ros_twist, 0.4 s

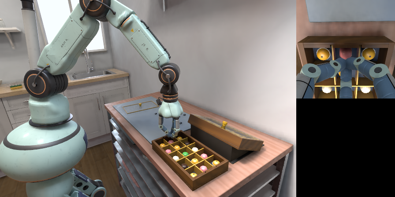R 374 -305 62, -1 1 -100, 85 -52 -1, 0, tips 0 -7 146, 7 4 147, -6 4 147. Base. Camera 28 -789 425, 44 84 -32, 87 -48 -8

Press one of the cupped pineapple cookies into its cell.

twist: {linear: {x: -0.001, y: -0.019, z: 0.000}, angular: {x: 0.00, y: 0.00, z: 0.00}}
gripper: {position: 0.000}
thumb: {thumb_x: 0.000, thumb_y: 0.000, thumb_z: 0.000}
index: {index_x: 0.000, index_y: 0.000, index_z: 0.000}
middle: {middle_x: 0.000, middle_y: 0.000, middle_z: 0.000}
cmd_vel: {linear: {x: 0.000, y: 0.000}, angular: {z: 0.000}}
